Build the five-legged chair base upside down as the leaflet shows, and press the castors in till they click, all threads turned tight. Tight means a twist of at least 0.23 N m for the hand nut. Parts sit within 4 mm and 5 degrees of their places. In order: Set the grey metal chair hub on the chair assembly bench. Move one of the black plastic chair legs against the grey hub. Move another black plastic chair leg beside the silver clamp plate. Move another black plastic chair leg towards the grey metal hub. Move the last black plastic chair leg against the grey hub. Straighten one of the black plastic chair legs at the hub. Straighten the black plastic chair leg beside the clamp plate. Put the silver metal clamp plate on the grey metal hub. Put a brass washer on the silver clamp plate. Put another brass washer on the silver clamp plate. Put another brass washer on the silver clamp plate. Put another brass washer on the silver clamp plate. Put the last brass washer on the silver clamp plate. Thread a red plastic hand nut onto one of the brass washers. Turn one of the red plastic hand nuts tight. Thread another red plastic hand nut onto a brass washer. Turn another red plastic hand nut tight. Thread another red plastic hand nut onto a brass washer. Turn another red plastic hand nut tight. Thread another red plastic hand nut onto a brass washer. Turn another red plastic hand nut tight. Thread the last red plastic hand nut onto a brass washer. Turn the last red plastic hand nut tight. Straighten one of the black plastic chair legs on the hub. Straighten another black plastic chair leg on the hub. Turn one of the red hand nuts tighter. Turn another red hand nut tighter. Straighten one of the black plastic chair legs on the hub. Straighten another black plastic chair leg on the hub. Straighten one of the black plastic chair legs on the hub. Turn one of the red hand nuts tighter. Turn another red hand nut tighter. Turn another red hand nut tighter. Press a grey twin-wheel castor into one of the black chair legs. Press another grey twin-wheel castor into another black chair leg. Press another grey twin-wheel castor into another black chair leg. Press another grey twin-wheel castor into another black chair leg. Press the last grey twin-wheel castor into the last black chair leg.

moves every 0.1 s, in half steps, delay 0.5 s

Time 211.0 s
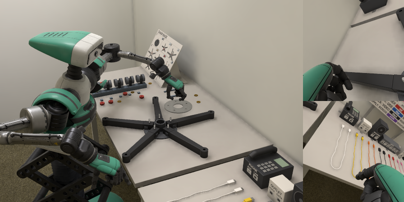C528 R461697469500600500599500511072t515488623i515605624m506543575r490540566l479539559e356653483 L527715650504600498410504542017t517475607i517431607m506456574r490460566l478461560e440669718

B497522572
L498498501 B497522575
B498522574
B498521570
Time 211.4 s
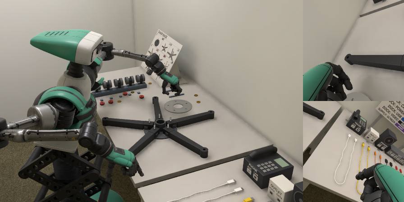C528 R472698479500600500598500519072t515488623i515605624m506543575r490540566l479539559e366653485 L522714665504600499406504534017t517475607i517431607m506456574r490460566l478461560e429669726

B498519563
B499515552
B499512539
B499507525
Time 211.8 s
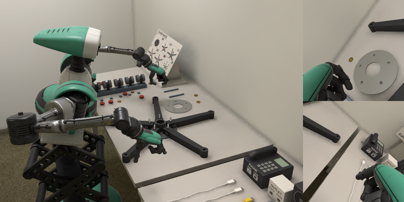C528 R494697507500600500592500539072t515488623i515605624m506543575r490540566l479539559e390653490 L505715700504600499401504514017t517475607i517431607m506456574r490460566l478461560e402669739

hold
hold
hold
hold
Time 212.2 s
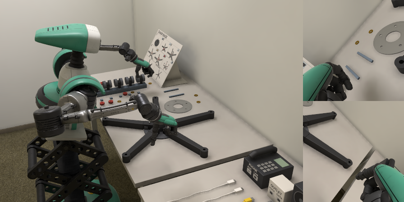C528 R510697538500600500583500556072t515488623i515605624m506543575r490540566l479539559e409653500 L483715729505600500400505495017t517475607i517431607m506456574r490460566l478461560e376669747

hold
hold
hold
hold
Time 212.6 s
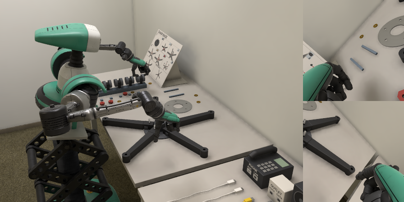C528 R512698542500600500581500559072t515488623i515605624m506543575r490540566l479539559e414653503 L479714732505600500400505492017t517475607i517431607m506456574r490460566l478461560e369669748

hold
hold
hold
R506500528500494500500t500510501i500496501 L521506488500506500500
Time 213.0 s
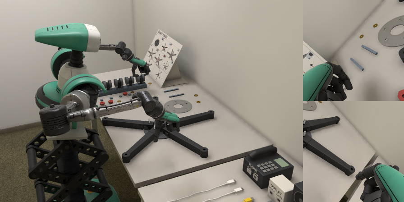C528 R512697543500600500581500559072t515488623i515605624m506543575r490540566l479539559e414653503 L479715732504600500400504492017t517475607i517431607m506456574r490460566l478461560e370669748

R514500557500488500500t500515502i500490502 L544514475499514498500
R523502585502484499500t500515499i500488501 L567524463499520498500
R527500601502482499500t500512492i500493499 L582528457499524498500
R527500609501480497500t501512484i500496497 L588530450501526497500
R527500609503478497500t501510485i500493490 L590528450501528497500
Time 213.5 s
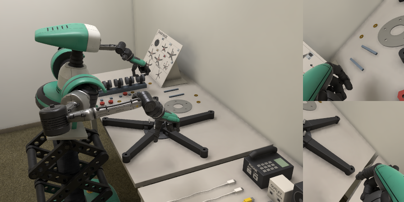C528 R512697543500600500581500559071t515488623i515605624m506543574r490540566l479539559e414653502 L479715732504600500400505492017t517475607i517431607m506456574r490460566l478461560e370669748

R527498609503478497500t501510490i501489483 L590530450501528497500
R530498610504478499500t501510496i501490485 L590528450499528496500e596510482
R530498610504478499500t500507499i501491492 L587528453499526496500
R529498609503480497500i501491498 L580524458499524496500
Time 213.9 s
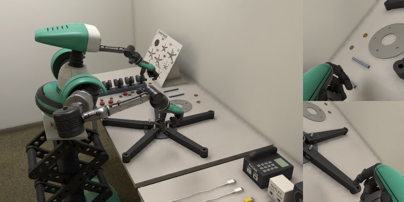C528 R517697561501600500573499569044t515508619i515590626m506543574r490540566l479539559e426654501 L494719724505600499400505508017t517475607i517431607m506456574r490460566l478461560e383670750

R527498609503480497500t500501500i500496500 L563522464499520496500
R528498611503478497500i500497500e601550572 L544514475500514496500
R528498611504478499500 L523506487
R528496611504478499500t500498500
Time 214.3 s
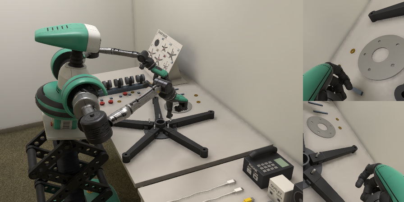C528 R522697582501600502562498578026t517520607i516578610m506543574r490540566l479539559e448661504 L510725714506600498403506525017t517475607i517431607m506456574r490460566l478461560e404673747

R527498609504480499500t500502499i501496499m500500499r500500499l500500499 L500500500500500500500
R527498609503480497500t500501500i500499500m500501500r500500501l501500500
R530500610503478497500m500501500r500500501 L500498500
R530500610504478499500m500500501l500500501
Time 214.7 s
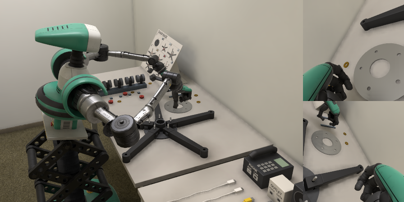C528 R529698605502600503549496587019t517524607i517571608m506543574r490540566l479539559e472674516 L524730707507600496408508539017t517475607i517431607m506456574r490460566l478461560e419676742

R530498610504480499500i500501500
R529502609501480497500
R529516607501478497500
R528532598504480499500
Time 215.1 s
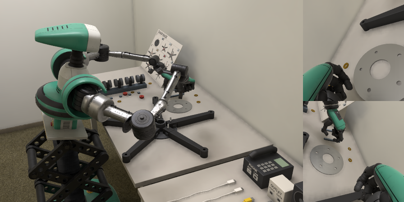C528 R536697632501600505533495594017t517524606i517568608m506544574r490540566l479539559e488680536 L525730706507600497409508540017t517475607i517431607m506456574r490460566l478461560e420676741

R521564573504486499500e501512568
R515592546503492497500e494528536
R511608524503496497500e491542516
R507604512502498499500
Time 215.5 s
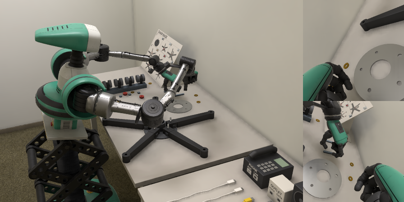C528 R542698655501600506517494598018t517524607i517570608m506544575r490540566l478539560e497681559 L525730706507600497409508540017t517475607i517431607m506456574r490460566l478461560e420676741

R502586506
R502560506502500499500
R501532504
hold
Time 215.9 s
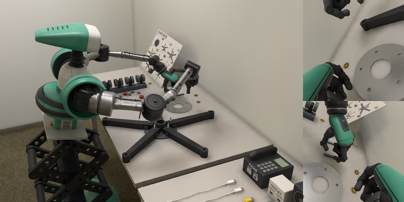C528 R546713669500600507507493599018t517524607i517570608m506544575r490540566l478539560e498683576 L525730706507600497409508540017t517475607i517431607m506456574r490460566l478461560e420676741

hold
hold
hold
hold
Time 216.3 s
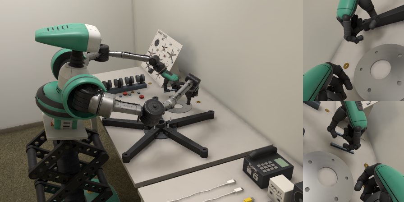C528 R547729671500600508507492599018t517524607i517570608m506544575r490540566l478539560e496690578 L525730706507600497409508540017t517475607i517431607m506456574r490460566l478461560e420676741

L498500501
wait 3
Ll501502499
hold
hold
Ll501501500
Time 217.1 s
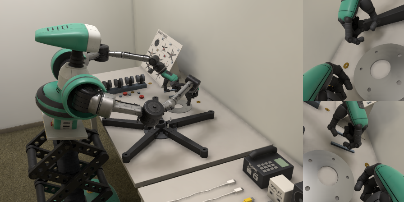C528 R547730671500600508507492599018t517524607i517570608m506544575r490540566l478539560e496691578 L525730706507600497409508540017t517475607i517431607m506456574r490460566l478461560e420676741

Ll501501500
Ll501501500
hold
Ll501501501
hold
hold
Rl502497500 Ll501501501
hold
Rl502497500
Rl501498501 Ll501501501
Rl501498502
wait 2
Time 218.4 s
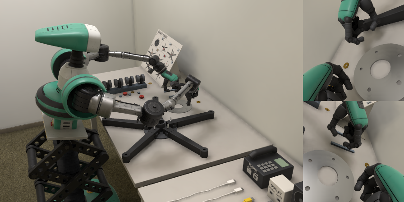C528 R547730671500600508507492599018t517524607i517570608m506544575r490540566l479537560e496691578 L525730706508600497409508540017t517475607i517431607m506456574r490460566l480465561e420676741

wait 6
R502518499 L501524497
R505538496 L504546494
R507550495 L505554492
R508548497 L504544494
R502538499 L501532497
R500528500499498498500 L501522497
R498518501 L501518497e503500497
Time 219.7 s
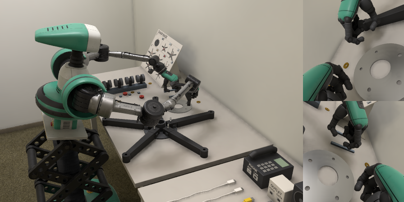C528 R547731671500600508507492599018t517524607i517570608m506544575r490540567l481534562e495692578 L525731706508600497409508540017t517475607i517431607m506456574r490460566l481467562e420677741

R498516501500500500500 L499518498
R500516500
R501516502 L498514501
R500514500
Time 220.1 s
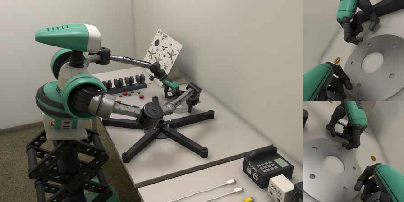C528 R548741670500600508507492599018t517524607i517570608m506544575r490540567l481534562e494695580 L526741705507600496409508540017t517475607i517431607m506456574r490460566l481467562e422681739

R500514500 Li500500501
hold
hold
R499510503 L501510497
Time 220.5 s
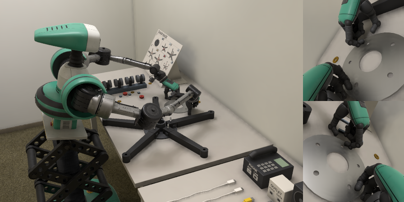C528 R548744671501600509506491599018t517524606i517569607m506544575r490540567l481534562e493696581 L527743705508600496409509540017t517475606i517431606m506456574r490460566l481467562e422681739

R498506505 L502506495
R493506511 L507506489
R489506517 L509506484t500501500i499498501
R488506519 L508506482
R489506517i500502501 L510506481t501500500
R488506519 L512506481
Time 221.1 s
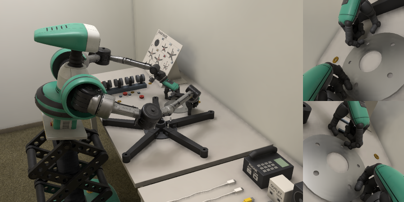C528 R548744671501600509506491599017t517525606i517569607m506544575r490540567l481534562e493697581 L527743705508600496409509540016t517475606i517431606m506456574r490460566l481467562e422681739

R487508522t503501500 L513506478i500500501
R489508521t503502499i499500500 L511508479497500499500
R490508519503500503500 L510508481495500498500
R491508516508500505500i500499500 L509508484492500495500
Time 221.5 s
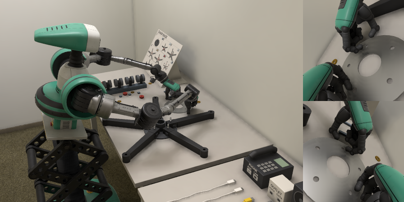C528 R546744673501600508506492599018t515523607i517569607m506544575r490540567l481534562e493697582 L528743702508600497409508540018t514477606i517431606m506456574r490460566l481467562e424681738

R493508515514500508500 L509508484488500491500
R493506515517500511500 L507508485484500491500
R494506513517500513500 L508506486481500490500
R494504513517500511500 L508506486481500490500
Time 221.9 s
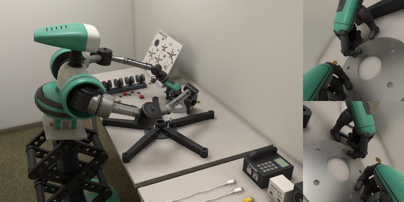C528 R546744674501600507506492600022t512520608i517570608m506544575r490540567l481534562e493696583 L529742701508600497409508540022t511480608i517430607m506456574r490460566l481467562e425681737

R494502513516500509500 L509504484484500491500
R492498514514500508500 L509500484486500492500
R493494515509500507500e501498502 L509494484490500495500
R493488515502498510500e504486511 L508488482490500502500
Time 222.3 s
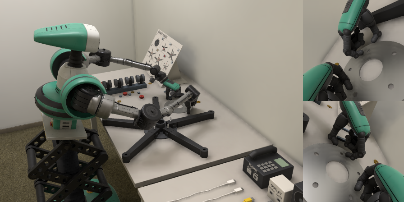C528 R545743674496599516507484599023t511519608i517569607m506544575r490540567l481534562e492698582 L529742701512599489409516539022t511480608i517431608m506456574r490460566l481467562e423683738

R491478516497498514500 L506480483488500509500
R489468517494500517500 L506468483488500513500
R488460515492500518500 L505458483487500516500
R488454515492500518500 L505452483487500516500e523478492
